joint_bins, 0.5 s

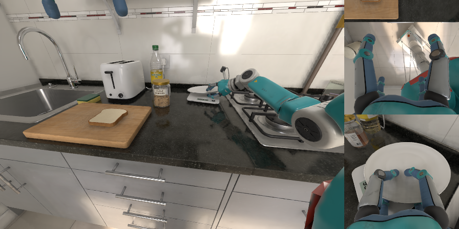R joints 13 34 31 73 -120 50 -87, 544 -620 44, 88 1 -47, -32 -71 -63, 25, tips 0 -16 123, 17 0 123, 0 22 123, -22 0 123. L joints 109 21 -67 89 -71 96 2, 351 -49 305, 0 0 -100, 0 -100 0, 126, tips 0 73 123, 73 0 123, 0 -73 123, -73 0 123. Torso joints 534. Camera 148 -54 255, 70 -53 -48, -60 -80 0

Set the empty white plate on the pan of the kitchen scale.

111 127 132 149 132 132 134 67 128 128 128 128 128 128 128 129 129 128 128 128 128 128 128 128 128 128 128 255 128 128 128 128 128 128 128 128 128 128 128 128 128
